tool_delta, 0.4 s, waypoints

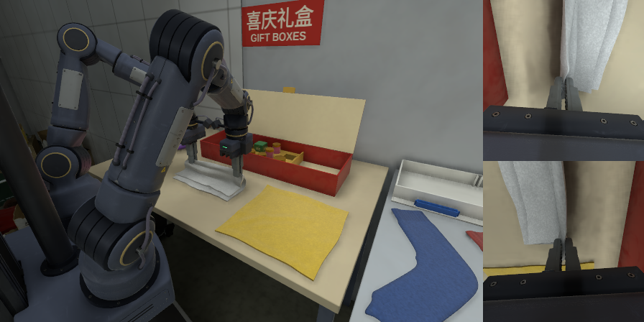R -22 372 686, 0 100 -1, 58 1 81, 5. L -188 374 803, 0 100 0, -58 0 -82, 5. Base. Camera 433, -1 44 90, 100 3 0

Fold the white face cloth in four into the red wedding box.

R500527526500500500499 L500473526500500500498 B500500500
